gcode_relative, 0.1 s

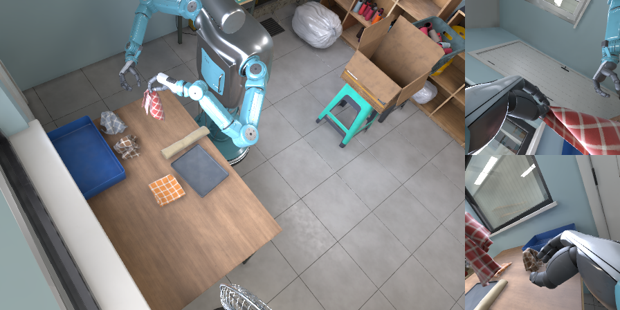R 506 -164 161, 3 94 -34, 100 0 9, 33, tips 15 23 124, 21 71 126, 4 71 125. L 516 52 363, 54 -40 -74, -29 74 -60, 0, tips 15 -50 122, 23 -60 125, 4 -44 121. Base. Camera 933 908 1505, -39 -31 -87, -78 61 13

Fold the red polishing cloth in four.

T2 G91 G1 X-0.7 Y1.1 Z-0.8 A1.5 B0.1 C-3.5 S0.0
